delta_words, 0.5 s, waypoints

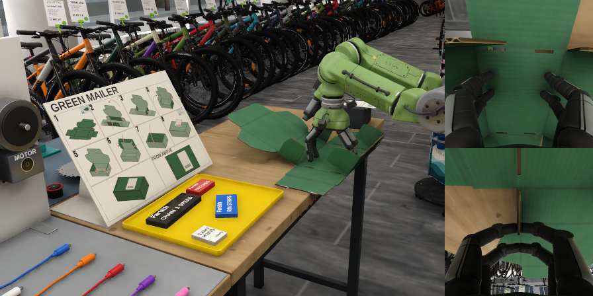R 270 437 1441, -39 89 24, -53 0 -85, 0, tips 18 -7 130, 18 6 131, -18 5 129, -18 -5 130. L 287 484 1243, 0 100 1, -85 0 53, 83, tips 18 50 147, 18 -49 146, -18 -53 146, -18 48 146. Base. Camera 1341, -1 34 94, 100 4 0

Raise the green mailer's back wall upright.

R right 39 up 1 near 25 tipaway 3 tipleft 4 open 1t500513491i500479483m500480485r500520485 L right 1 down 13 near 3 ccw 1 close 14t500500500i500505502m500502500r500508501 B500500500
